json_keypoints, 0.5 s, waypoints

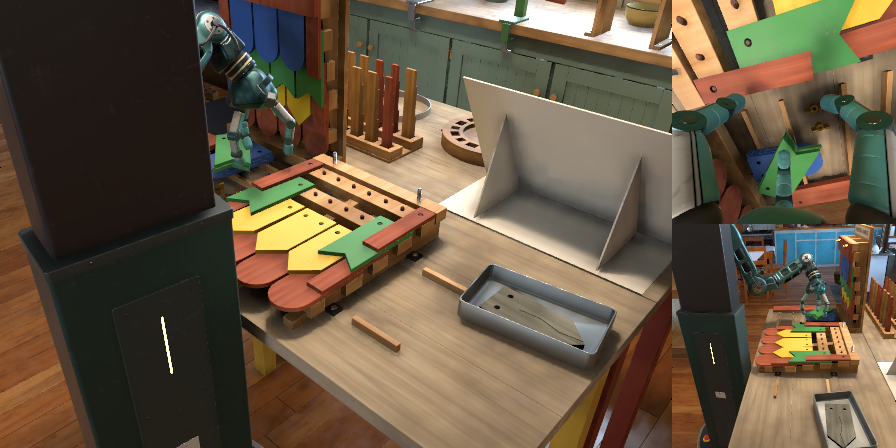R 193 -377 107, -12 1 -99, 62 78 -7, 97, tips 0 -59 153, 49 28 153, -48 28 153. Base. Camera -787 204 633, 66 -53 -53, -62 -79 1
{"arm": {"points": [207.6, -377.6, 226.4, 156.8, -422.8, 111.5, 228.9, -330.9, 103.1], "thumb": [0.0, -58.9, 152.8], "index": [48.6, 28.1, 152.8], "middle": [-48.1, 27.8, 152.7]}, "base": [0.0, 0.0, 0.000]}

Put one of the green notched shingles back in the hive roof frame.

{"arm": {"points": [333.6, -407.6, 213.3, 285.2, -486.7, 113.7, 347.6, -379.6, 80.9], "thumb": [0.0, -62.5, 152.5], "index": [54.2, 31.3, 151.9], "middle": [-54.1, 31.2, 152.2]}}
